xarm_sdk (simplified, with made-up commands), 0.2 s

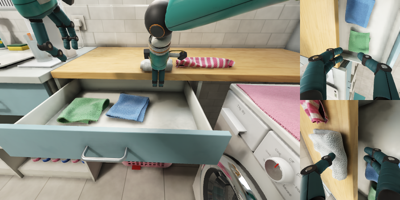R 676 -32 877, 63 -4 -77, -77 4 -64, 71, tips 0 -45 145, 12 43 147, -12 43 147. L 564 229 989, 37 -2 -93, -93 4 -37, 36, tips 0 27 146, 12 -26 146, -12 -26 146. Base. Head 0 33. Camera 197 0 1063, 84 0 -54, 0 -100 0
right.set_servo_cartesian([675.8, -32.1, 877.0, -140.6, -0.1, -93.1])
right.set_gripper_position(479)
right.move_thumb(0.0, -45.4, 145.4)
right.move_index(11.5, 42.7, 146.6)
right.move_middle(-11.5, 42.7, 146.6)
left.set_servo_cartesian([563.7, 229.1, 988.7, -158.5, -0.4, -92.5])
left.set_gripper_position(243)
left.move_thumb(0.0, 27.5, 145.7)
left.move_index(11.5, -25.7, 146.2)
left.move_middle(-11.5, -25.7, 146.3)
base.move(0.0, 0.0, 0.0)
head.move(0.0, 33.0)

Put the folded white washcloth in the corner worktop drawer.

right.set_servo_cartesian([667.7, -32.2, 877.0, -140.7, -0.1, -93.1])
right.set_gripper_position(462)
right.move_thumb(0.0, -43.5, 146.1)
right.move_index(11.5, 42.1, 146.9)
right.move_middle(-11.5, 42.1, 147.0)
left.set_servo_cartesian([563.7, 228.9, 988.7, -158.5, -0.4, -92.6])
left.set_gripper_position(247)
left.move_thumb(0.0, 27.7, 145.7)
left.move_index(11.5, -26.0, 146.3)
left.move_middle(-11.5, -26.1, 146.3)
base.move(-0.1, 0.0, 0.0)
